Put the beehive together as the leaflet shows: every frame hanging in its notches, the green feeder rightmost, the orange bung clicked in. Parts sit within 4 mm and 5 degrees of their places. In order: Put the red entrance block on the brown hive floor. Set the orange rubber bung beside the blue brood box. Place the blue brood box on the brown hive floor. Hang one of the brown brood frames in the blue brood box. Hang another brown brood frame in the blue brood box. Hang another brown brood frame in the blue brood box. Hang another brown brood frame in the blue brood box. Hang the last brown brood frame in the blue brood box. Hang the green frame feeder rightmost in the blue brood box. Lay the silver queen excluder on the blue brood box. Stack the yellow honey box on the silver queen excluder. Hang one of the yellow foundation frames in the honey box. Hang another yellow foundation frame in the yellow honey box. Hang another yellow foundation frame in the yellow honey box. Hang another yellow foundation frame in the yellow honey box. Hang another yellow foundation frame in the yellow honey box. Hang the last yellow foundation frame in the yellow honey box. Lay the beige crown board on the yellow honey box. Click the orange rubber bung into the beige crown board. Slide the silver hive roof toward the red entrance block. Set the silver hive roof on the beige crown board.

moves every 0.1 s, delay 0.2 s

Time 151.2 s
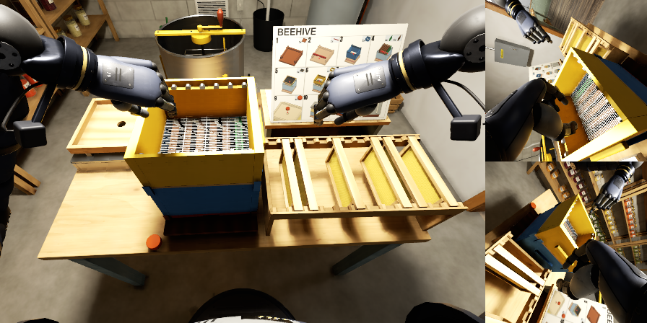C554 R543581335499593537400500496011t515529624i516566625m506544574r490540566l479539559e632541275 L456575338498588547400500495022t515479624i515427626m506456574r490460566l478461559e390587285

R489554507493500500500 L446499516499500500500
R489552507494500500500 L447500515498499500500
R491548507494501500500e486513521 L452500514
R492541506495501500500 L459499512499500501500
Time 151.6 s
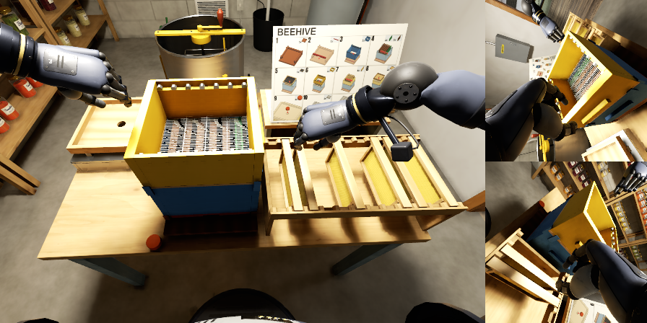C554 R539605338499597526400500496014t515526625i515567626m506544574r490540566l479539559e627547284 L433574344499589545400501496022t515479624i515427626m506456574r490460566l478461559e382585277

R494530504496500500500 L471499508499500501500
R497519503 L482499505
R499508501 L492499502
R500502500500500500500 L498500500
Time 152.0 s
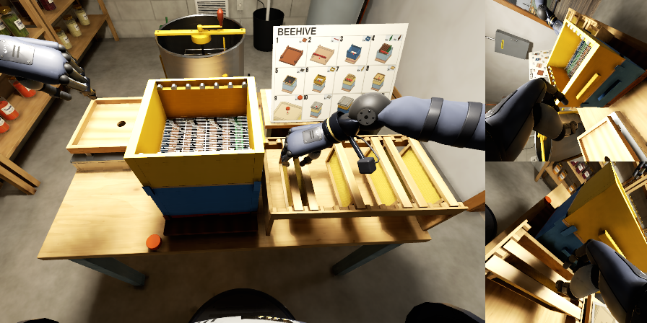C554 R535623340499598518400500497014t515526625i515567626m506544574r490540566l479539559e622552292 L415574349498591542400500495022t515479624i515427626m506456574r490460566l478461559e378581274

hold
L500500500
hold
hold
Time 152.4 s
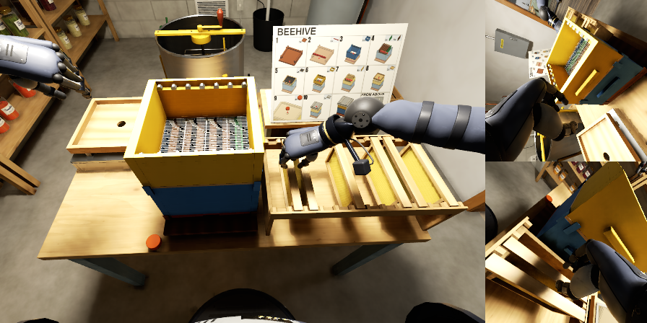C554 R535625341499598517400500497014t515526625i515567626m506544574r490540566l479539559e621554293 L413574350498591542400500495022t515479624i515427626m506456574r490460566l478461559e378580275

L501499500
R500499499
L501500500
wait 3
R501503500
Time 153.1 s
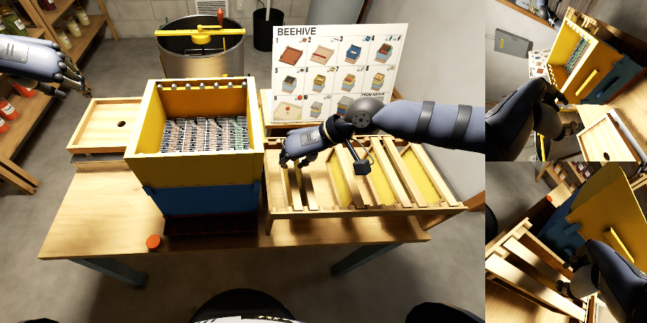C554 R535625341499598517400500497014t515526625i515567626m506544574r490540566l479539559e621554293 L413574350498591542400500495022t515479624i515427626m506456574r490460566l478461559e378580275

R501507501
R501511501
R500513501t500506500i500495500
R500512500t500507500i500494500
R500509500i501494500
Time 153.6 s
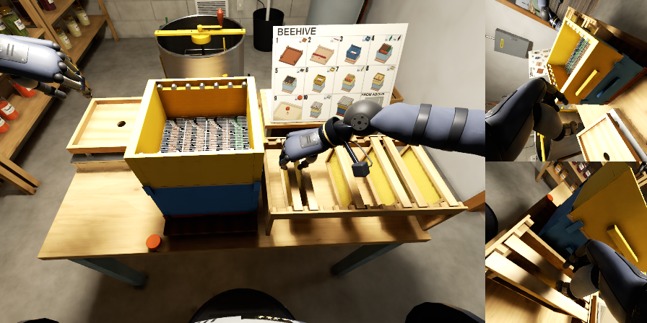C554 R535628341499598517400500497014t515526625i515567626m506544574r490540566l479539559e621555293 L413574350498591542400500495022t515479624i515427626m506456574r490460566l478461559e378580275

R500505500t500502499i500497499
R500503500t501509497i502490497m500500498r500500498l500501499
Rt502517494i503483494m500500497r500500497l500500498
Rt502522492i503479492l501500497
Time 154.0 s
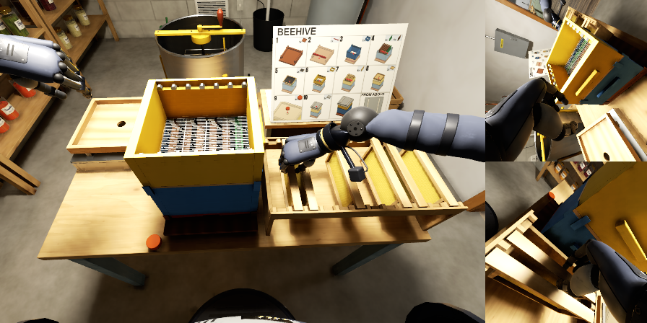C554 R535632341499598518400500497009t515530625i515564626m506544574r490540566l479539559e620557294 L413574350498591542400500495022t515479624i515427626m506456574r490460566l478461559e378580275

R501499500t502521493m500500497r500500497l501500497
R500495500m500500497r500500497
R500485500m500500497r500500497l501500498
R500474500m500500497r500500497l500500498e504486497
